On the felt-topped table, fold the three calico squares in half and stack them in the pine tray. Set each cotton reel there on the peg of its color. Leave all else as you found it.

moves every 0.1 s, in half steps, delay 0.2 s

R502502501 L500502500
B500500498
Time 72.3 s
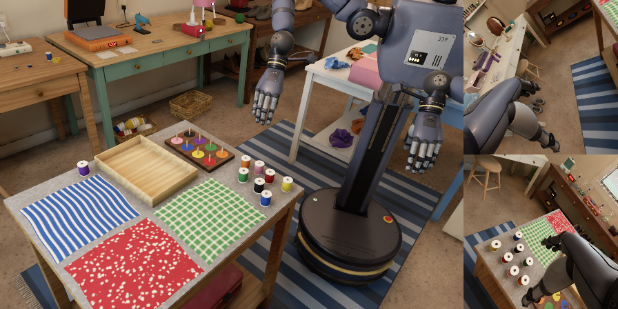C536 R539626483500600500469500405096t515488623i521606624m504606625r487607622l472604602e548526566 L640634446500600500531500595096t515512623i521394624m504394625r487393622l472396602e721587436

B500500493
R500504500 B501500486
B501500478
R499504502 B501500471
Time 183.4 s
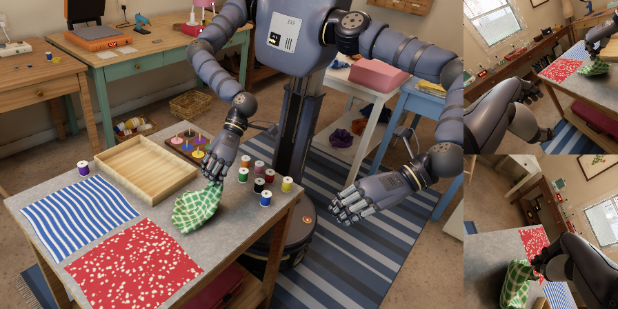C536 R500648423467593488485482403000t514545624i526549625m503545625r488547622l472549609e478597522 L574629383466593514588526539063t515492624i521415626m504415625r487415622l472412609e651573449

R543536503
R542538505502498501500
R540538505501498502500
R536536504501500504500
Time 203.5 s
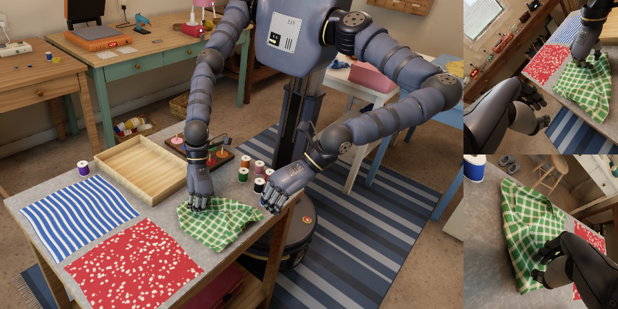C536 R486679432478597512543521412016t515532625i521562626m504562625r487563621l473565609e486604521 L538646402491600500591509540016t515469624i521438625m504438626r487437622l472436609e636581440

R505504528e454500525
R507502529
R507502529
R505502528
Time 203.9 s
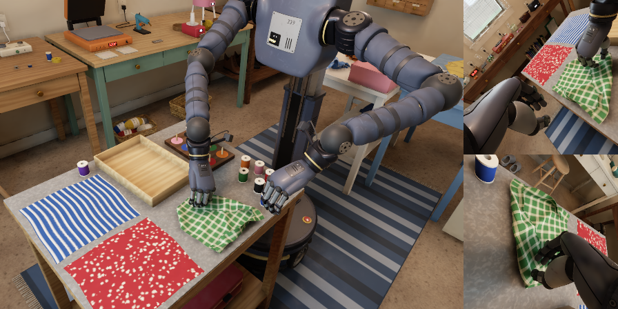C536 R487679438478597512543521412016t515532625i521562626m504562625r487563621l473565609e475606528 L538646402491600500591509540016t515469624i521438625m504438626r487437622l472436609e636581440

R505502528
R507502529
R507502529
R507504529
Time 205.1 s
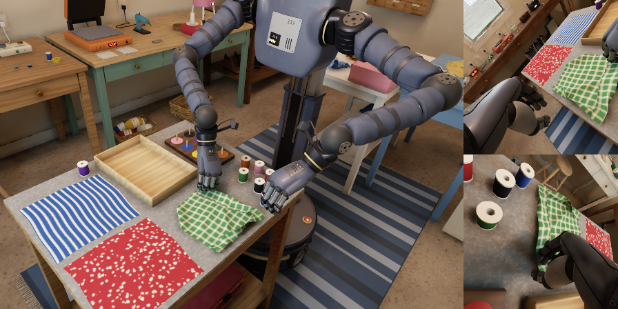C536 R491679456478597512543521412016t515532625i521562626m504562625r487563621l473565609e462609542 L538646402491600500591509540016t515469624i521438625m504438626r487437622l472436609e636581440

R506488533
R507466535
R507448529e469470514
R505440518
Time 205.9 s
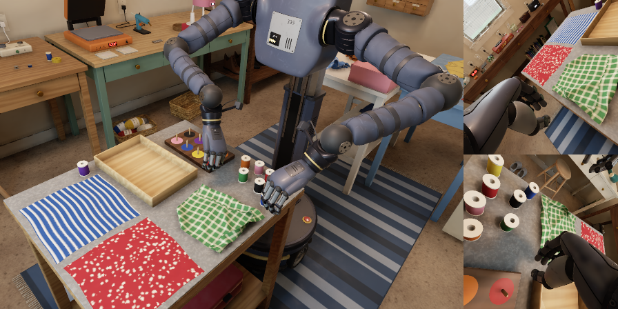C536 R494665467478597512543521412016t515532625i521562626m504562625r487563621l473565609e453605550 L538646403491600500591509540016t515469624i521438625m504438626r487437622l472436609e636581440

R494466509497512497500
R489470509495518495500
R485470510491524494500
R482474512489528493500
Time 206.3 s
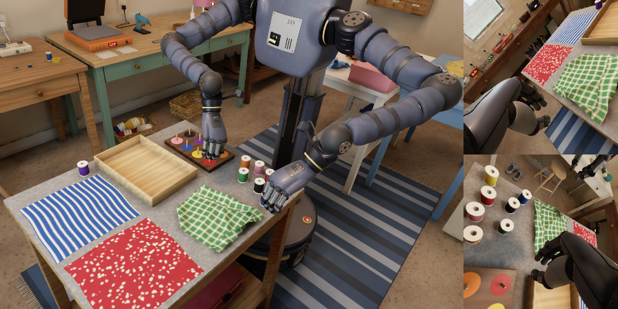C536 R493656469480597512539519410016t515532625i521562626m504562625r487563621l473565609e450601552 L538646402491600500591509540016t515469624i521438625m504438626r487437622l472436609e636581440

R482480512489526493500
R485488508491522494500
R488490507491520494500
R488492507493520494500
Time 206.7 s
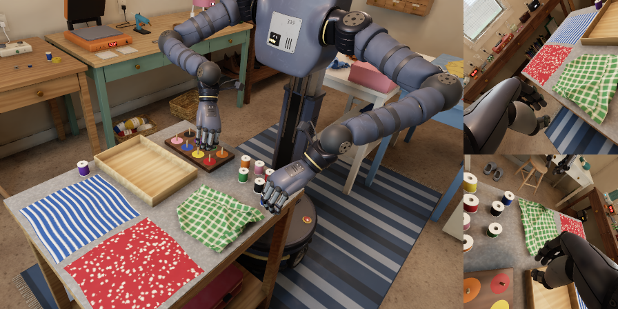C536 R490650471486599508523511403016t515532625i521562626m504562625r487563621l473565609e447602558 L538646403491600500591509540016t515469624i521438625m504438626r487437622l472436609e636581440

R486494507493522494500e491498518
R486494507491522494500
R486494507491524494500
R486496507491524494500
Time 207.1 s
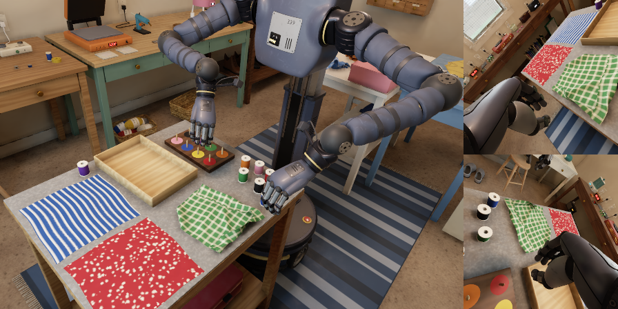C536 R487648472493600503505503400016t515532625i521562626m504562625r487563621l473565609e446603564 L538646402491600500591509540016t515469624i521438625m504438626r487437622l472436609e636581440

R486498507491522494500
R488498507493518496500
R490500506493518496500
R488500505493518496500
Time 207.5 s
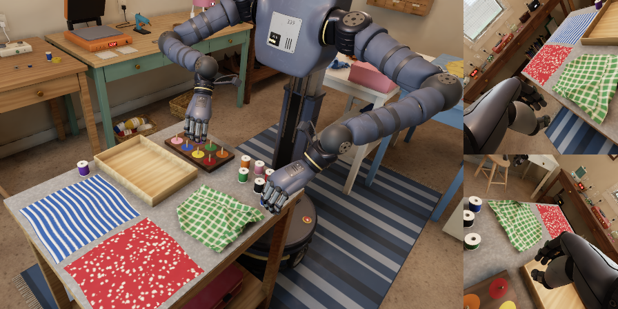C536 R484646473498600497488497401016t515532625i521562626m504562625r487563621l473565609e445606568 L538646403491600500591509540016t515469624i521438625m504438626r487437622l472436609e636581440

R488502505493518494500
R488502505493516494500
R493502502497510497500
R498502501498504499500
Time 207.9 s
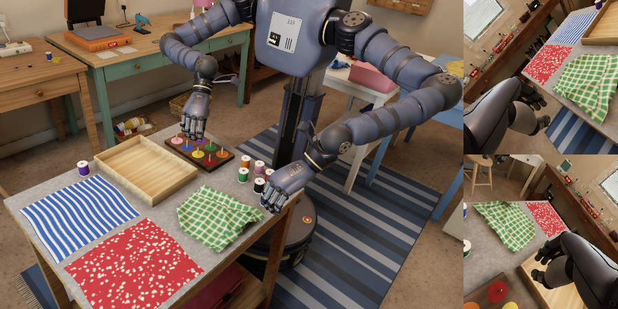C536 R482646474501600492475493403016t515532625i521562626m504562625r487563621l473565609e446609572 L538646402491600500591509540016t515469624i521438625m504438626r487437622l472436609e636581440

hold
R500502500
hold
R498502493502500501500 L496502501
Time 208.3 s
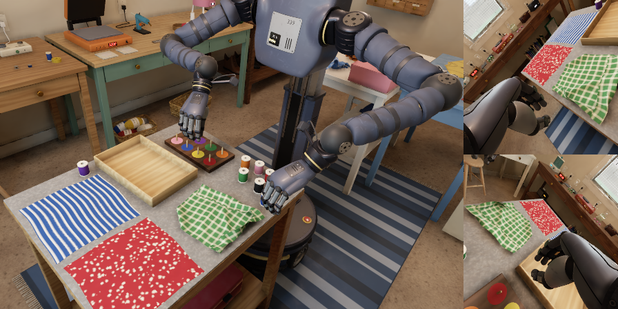C536 R482646475501600491472491404016t515532625i521562626m504562625r487563621l473565609e446609572 L538646402491600500591509540016t515469624i521438625m504438626r487437622l472436609e636581440

R495504486503498503500 L489504503499502498500
R494504478505494503500 L482506505499506496500
R493506471507492504500 L477508508499508496500
R489508464507492504500 L473512509499510496500
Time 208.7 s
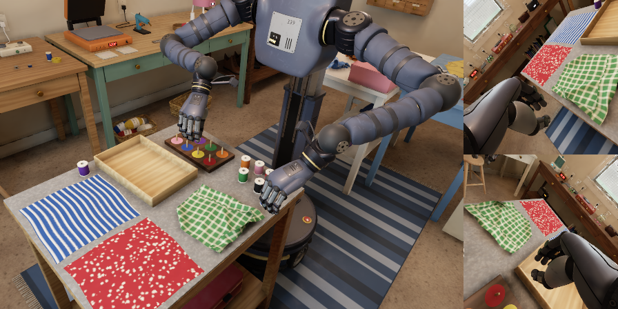C536 R481646472500600493474493404016t515532625i521562626m504562625r487563621l473565609e446608569 L536647403492600499592507538016t515469624i521438625m504438626r487437622l472436609e634582440

R489510458509490505500 L468514512498510493500
R488514451511488505500e508476448 L465516513498510491500
R489518447511488507500e513474443 L461518514498512491500
R489520447511488507500 L461522514498514491500
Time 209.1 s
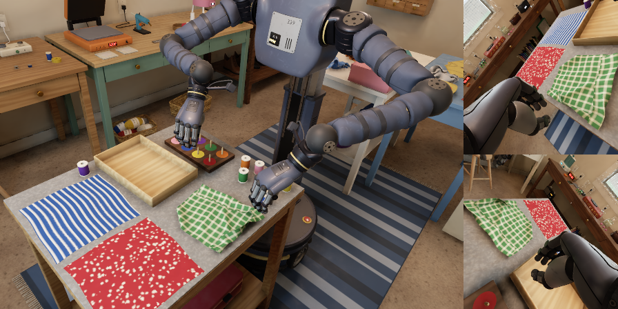C536 R479647465497600499480499402016t515532625i521562626m504562625r487563621l473565609e448606563 L530649405496600499595504532016t515469624i521438625m504438626r487437622l472436609e629584438

R491522450511490507500 L463524515498512493500
R492524454509490506500 L464524517498510493500
R493524457509490505500 L467526516498510493500
R494526459507492504500 L467526514499508496500
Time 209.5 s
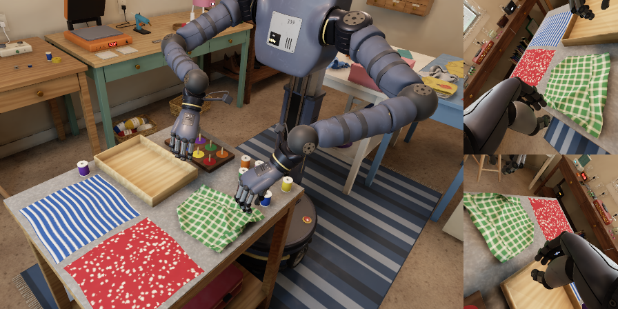C536 R476652453491599508490507401016t515532625i521562626m504562625r487563621l473565609e453602548 L521654409503600497597498523016t515469624i521438625m504438626r487437622l472436609e618588435

R497528464505494503500 L470528513499508496500
R501530467505494503500 L474530514499506496500e469502494
R500530471505494503500 L475530514499504496500e472506497
R501530473503496503500 L476528512499504498500e475510500
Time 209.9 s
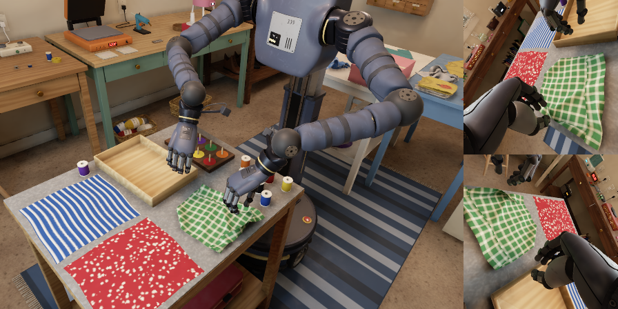C536 R475657446489599512494512401016t515532625i521562626m504562625r487563621l473565609e458602542 L516658411506600496598495517016t515469624i521438625m504438626r487437622l472436609e612590434

R502532478501498502500 L478532511e477510500
R507534481 L480534511
R509536484 L482534514
R512540485 L486538515
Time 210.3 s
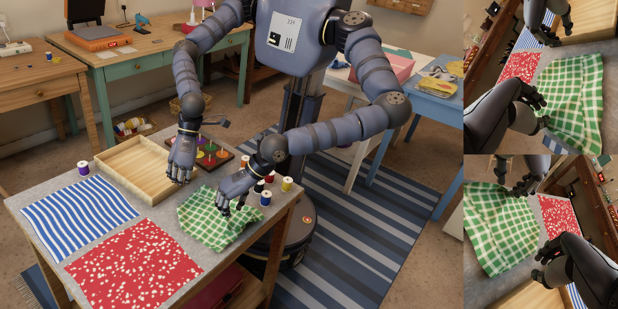C536 R475664440487598515497515401016t515532625i521562626m504562625r487563621l473565609e464602535 L511665414508600496599493515016t515469624i521438625m504438626r487437622l472436609e606593434

R516544486e524502482 L486542515
R515542490e517494482 L489538509
R510538492e514496487 L494536507
R505532495 L497530503
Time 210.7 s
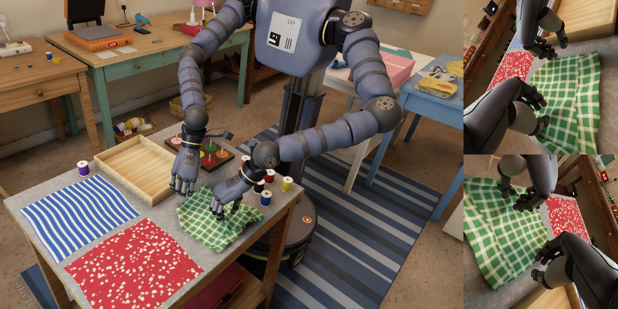C536 R478673437487598515497515401016t515532625i521562626m504562625r487563621l473565609e471604530 L507674417508600496599493515016t515469624i521438625m504438626r487437622l472436609e601598435

R502528499 L498526501
R500522500 L500520500
R500518500 L500514500
R500510500 L501508498
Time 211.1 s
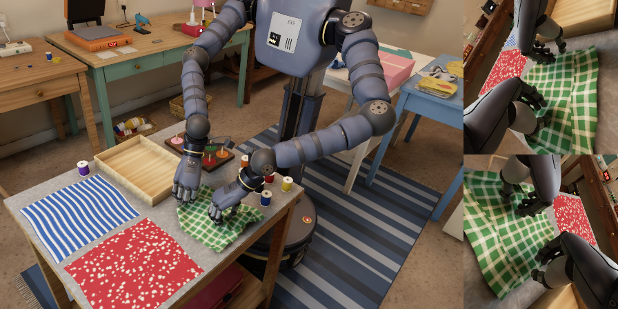C536 R479679436487598515497514401016t515532625i521562626m504562625r487563621l473565609e474606529 L507679418508600496599493515016t515469624i521438625m504438626r487437622l472436609e600600436

R500506500
hold
hold
R498504501 L502502499
L505502497
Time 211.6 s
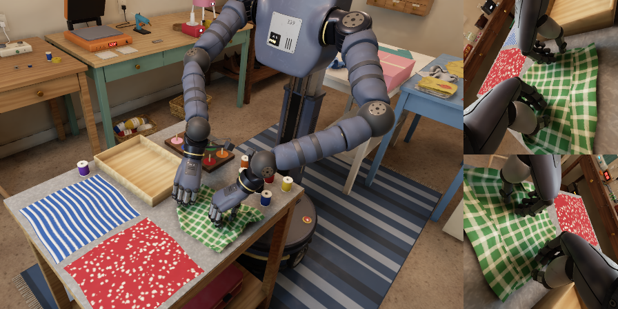C536 R479680436487598514497514401015t515532625i521562625m504562625r487563621l473565609e475606529 L507680417508600496599493515016t515469624i521438625m504438626r487437622l472436609e599601436

R495504503 L508502494
R493504504 L510502492
R492504506 L513502489
R492504506 L516502488
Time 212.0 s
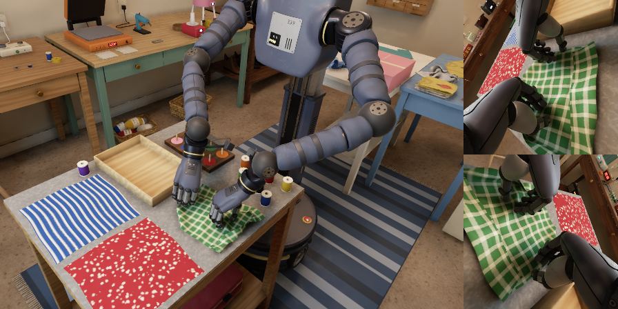C536 R479680437487598514497514401015t515532625i521562625m504562625r487563621l473565609e474606529 L508680417508600496599493515016t515469624i521438625m504438626r487437622l472436609e600601436

R495504505 L518504486
R495504505 L519504484
R495504505 L521502485
R493504504 L521502485
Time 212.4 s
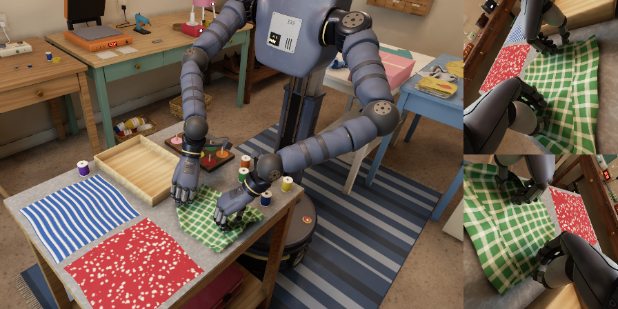C536 R477680438487598514497514401015t515532625i521562625m504562625r487563621l473565609e473607530 L511680414508600496599493515016t515469624i521438625m504438626r487437622l472436609e603600436

R493504504 L521502485
R495504505 L521502483
R495504503 L521502485
R498504501 L521504485
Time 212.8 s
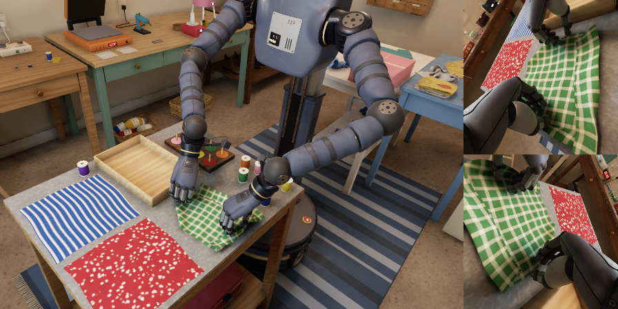C536 R476680439487598514497514401016t515532625i521562625m504562625r487563621l473565609e472607531 L516680411508600496599493515016t515469624i521438625m504438626r487437622l472436609e606599436

R498504501 L521502485
L521502483
L521502485
L523502485
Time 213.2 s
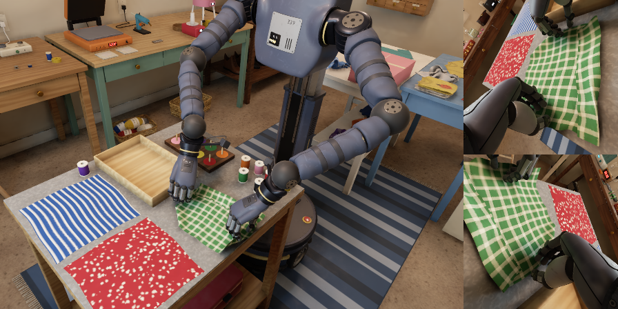C536 R476680439487598514497514401016t515532625i521562626m504562625r487563621l473565609e471607532 L521680407508600496599493515016t515469624i521438625m504438626r487437622l472436609e609599436

L523502483r500502499e515486498
L521502485e513486497
Ri500500499 L518500486
L518498488
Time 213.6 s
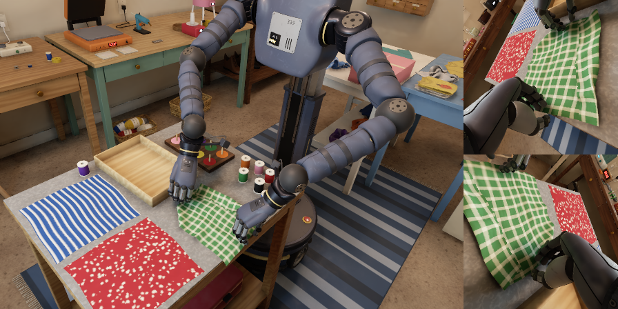C536 R476680439487598514497514401016t515532625i521562626m504562625r487563621l473565609e471607532 L525680404508600496599493515016t515469624i521438625m504438626r487437622l472436609e611598436

L515498490
L512500493
L510500494
Ri500500501 L505500495
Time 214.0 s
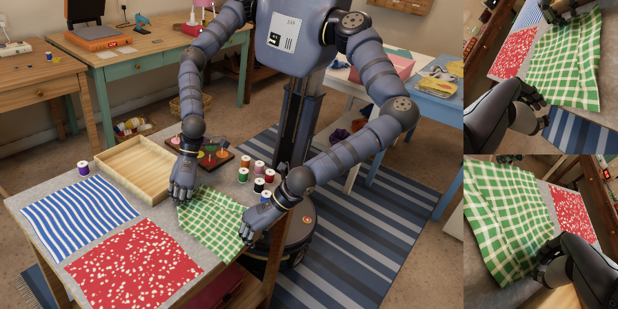C536 R476680439487598515497514401016t515532625i521562625m504562625r487563621l473565609e471607532 L529679402508600496599493515016t515469624i521438625m504438626r488438621l472436609e614597436

L503502497
hold
hold
hold
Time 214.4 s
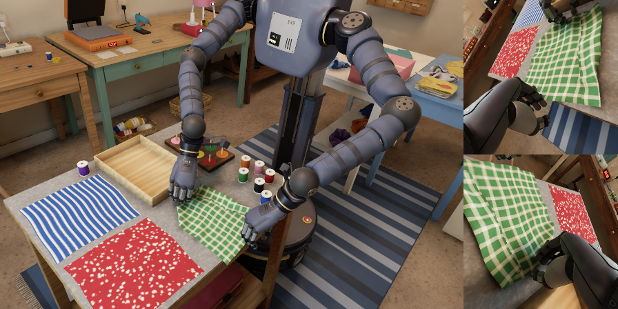C536 R476680439487598514497514401015t515532625i521562625m504562625r487563621l473565609e471607532 L530679401508600496599493515016t515469624i521438625m504438626r488438621l472436609e615596437

R500498500 L500498500
R500494500 L499492502
R500486500 L499486502
R501482502 L501484504
R503482505 L499482510
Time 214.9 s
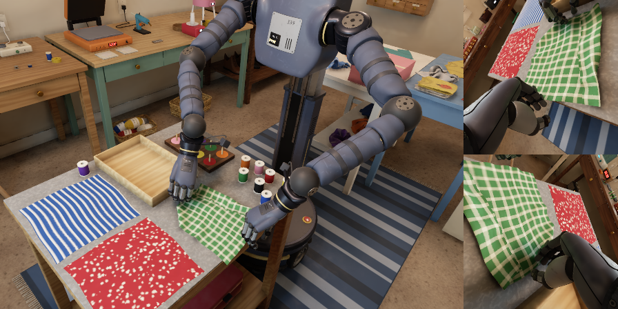C536 R476679439487598515497514401015t515532625i521562625m504562625r487563621l473565609e470607532 L531678401508600496599493515016t515469624i521438625m504438626r488438621l472436609e615596436

R506484508 L498484516
R515486514501498498500 L498488531499500496500
R521490520499500496500 L496490545498500493500
R527492524500500494500 L493492558498502491500
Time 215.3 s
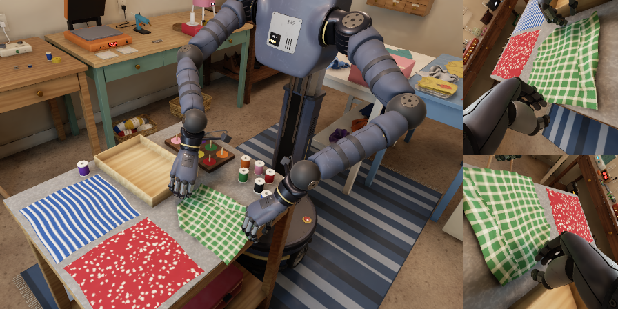C536 R476675440486598514497514401015t515532625i521562625m504562625r487563621l473565609e468605534 L530674403508600495599493515016t515469624i521438625m504438626r488438621l472436609e617594436

R528494526500500494500 L491494564498502491500
R529496524e481496516 L493498562498500493500
R525502523501500496500 L496502555
R523510521 L498512547501500498500
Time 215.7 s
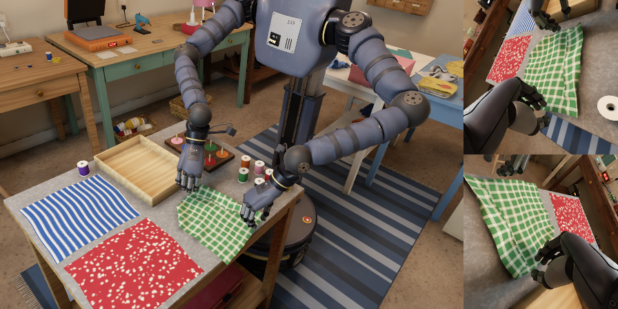C536 R482672445490599514498514401015t515532625i521562625m504562625r487563621l473565609e464606538 L530672414513599494598488514016t515469624i521438625m504438626r488438621l472436609e619592436

R520520518 L500522539
R512524509 L501528525
R505526503 L501528511
R502522501 L499524504e494498498
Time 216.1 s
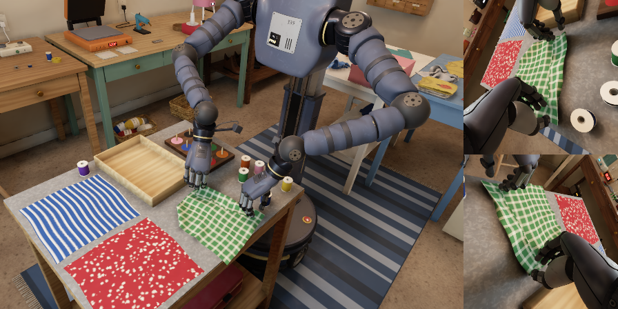C536 R487674450491599514498514401015t515532625i521562625m504562625r487563621l473565609e462608540 L529674424515599493598486515016t515469624i521438625m504438626r488438621l472436609e619594437

R500518500 L499518502
R500514500 L498512499
R499512502 L500512500
hold
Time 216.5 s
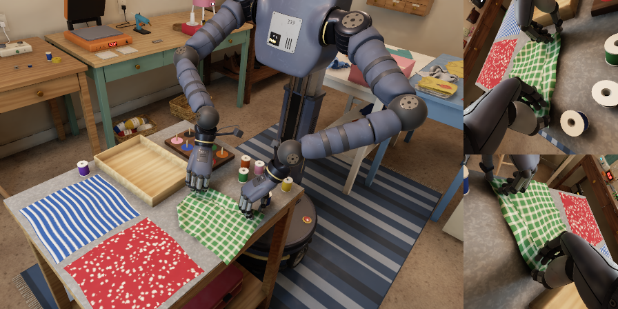C536 R488678450492599514498514401015t515532625i521562625m504562625r487563621l473565609e464610540 L529678426515599493598486515016t515469624i521438625m504438626r488438621l472436609e618595437

R500504500
hold
hold
R499502498 L497502495
R496504493t499499499 L494502490
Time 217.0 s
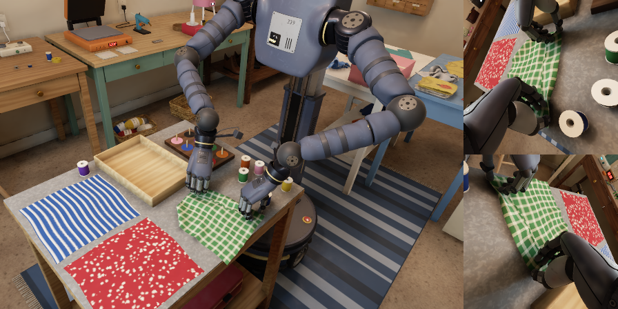C536 R488679450492599514498514401015t515532625i521562625m504562625r487563621l473565609e464610540 L529679426515599493598486515016t515469624i521438625m504438626r488438621l472436609e618596437

R492504485 L490502485
R487502480 L487502480
R485502477 L484502475
R485502477 L483502472
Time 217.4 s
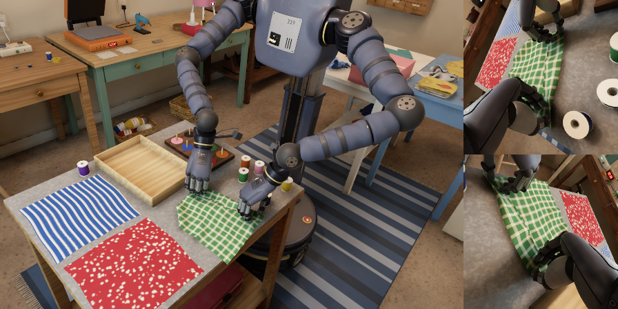C536 R487680449492599514498514401016t515531624i521562625m504562625r487563621l473565609e465610539 L528679424515599493598486515016t515469624i521438625m504438626r488438621l472436609e616596437

R485500477t500501501 L483502472
R483502477t501502500i500498500m500499500r500493500l500494500 L483502472
R482502476t501507498i500496499m500497499l500493500 L483502472
R482502476t501506498i500495499r500494500l500494500 L483502471
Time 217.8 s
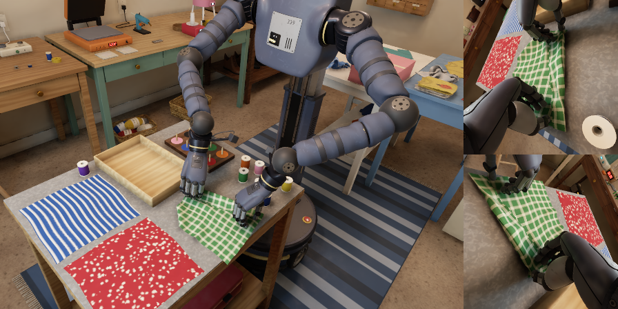C536 R484679444492599514498514401016t515531624i521562625m504562625r487563621l473565609e468609536 L525679418515599493598486515016t515469624i521438625m504438626r488438621l472436609e612596436

R483502479t500503499i500498499 L483502472
R484502481t499496502i500504501m500502501r500506500l500506500 L484502475
R488502484l500506500 L487502480
R491502489t500496501l500506500 L492502485
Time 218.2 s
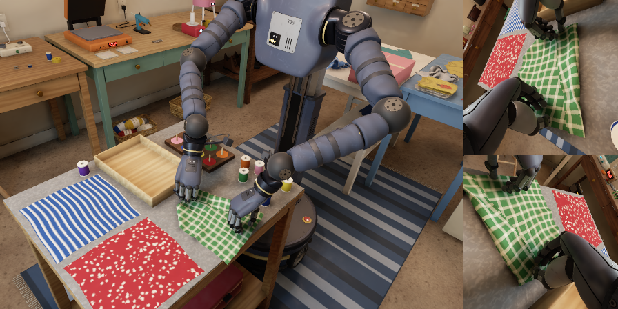C536 R480680439492599515498514401007t516537623i521557624m504560625r487556621l473558609e471608532 L521679412515599494598486515016t515469624i521438625m504438626r488438621l472436609e608597436

R495502495i500501500m500501500
hold
hold
hold
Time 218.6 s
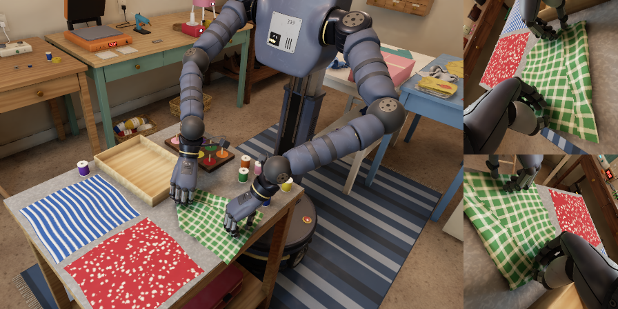C536 R478679437492599514498514401015t515532624i521562626m504562626r487562621l473565610e474607530 L519679409515599494598486515016t515469624i521438625m504438626r488438621l472436609e605598436

R500498500 L500496500
R500492500 L500490500
R500486500498502499500 L502484501
R502484501 L505482505
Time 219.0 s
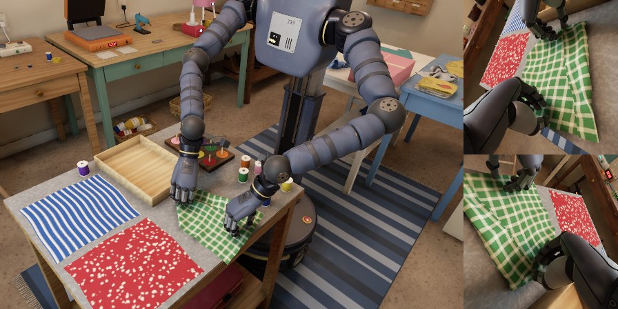C536 R478679437492599514498514401016t515532624i521562625m504562625r487562621l473565610e474607530 L519679409515599493598486515016t515469624i521438625m504438626r488438621l472436609e605597435

R503484503 L508482508
R503486505 L511484513499500502500
R506490510e479486507 L518488524
R508492515 L525490536
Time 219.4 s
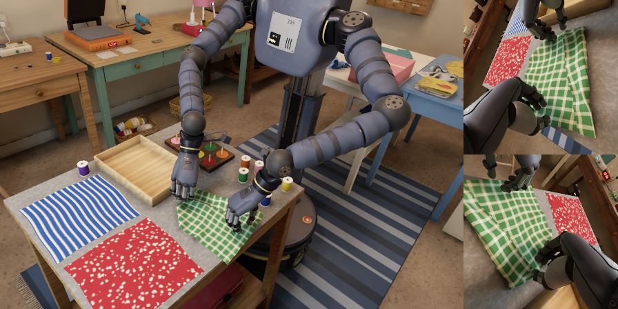C536 R478675437492599513497513401016t515532624i521562625m504562625r487562621l473565610e471606531 L520675410515599493598486515016t515469624i521438625m504438626r488438621l472436609e607596435

R510496517 L530494541
R512500518 L530500541
R511506520 L531508539e532488505
R511514520 L529516539e528488503
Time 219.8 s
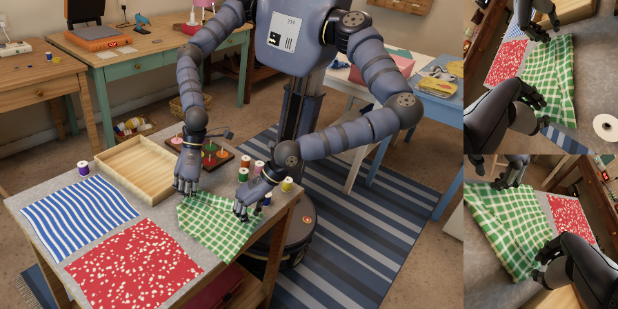C536 R480673440492599513497513401016t515532624i521562625m504562625r487562621l473565610e468605533 L526672418514599493598487515016t515469624i521438625m504438626r488438621l472436609e615594436

R509520513 L521522529e520494503
R504522507 L514524518e509504505
R501520502 L506524508
R500520500 L501524502
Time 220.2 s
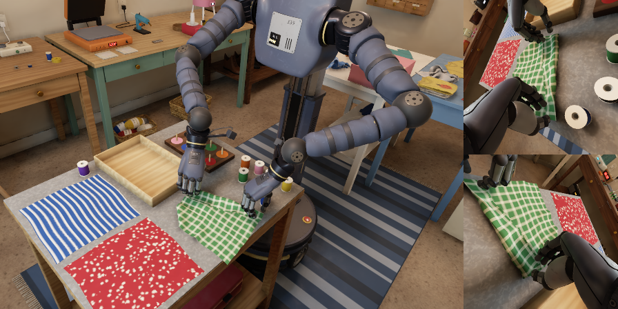C536 R482676443492599513497513401016t515532624i521562625m504562625r487562621l473565610e466607536 L531675425514599493598487515016t515469624i521438625m504438626r488438621l472436609e620593437

R500518500 L500518500
R500514500 L500514500
R500508500 L500508500
hold
